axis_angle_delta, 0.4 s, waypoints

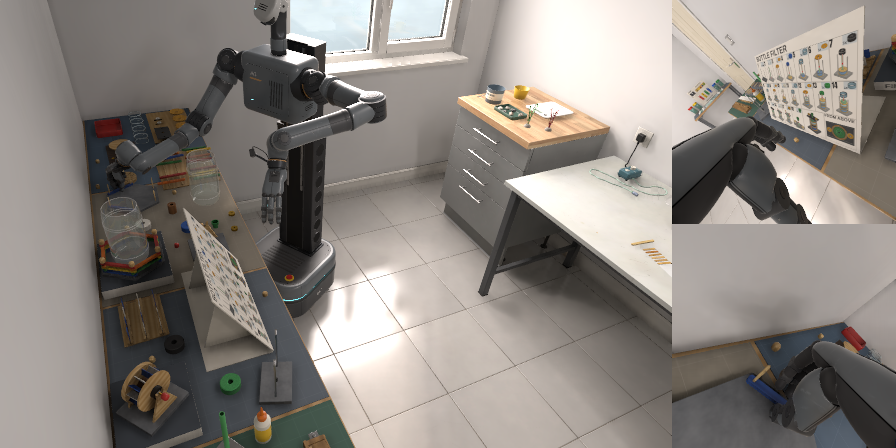R 602 -406 28, 0 0 -100, -8 -100 0, 19, tips 17 29 123, 25 64 125, 6 63 124, -13 40 64. L 544 341 204, 0 1 -100, -87 -50 0, 96, tips 17 13 122, 29 -106 123, 6 -107 125, -18 -107 121. Base. Camera 1554 1175 1143, -69 -40 -61, -53 84 6

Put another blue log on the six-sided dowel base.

right position: 0.0 0.0 1.5; gripper: 2.0; thumb: 0.0 -0.1 0.0; index: 0.0 0.0 0.0; middle: 0.0 0.1 0.0; ring: 0.0 0.0 0.2
left position: 0.0 0.0 0.0
base: 0.0 0.0 0.0
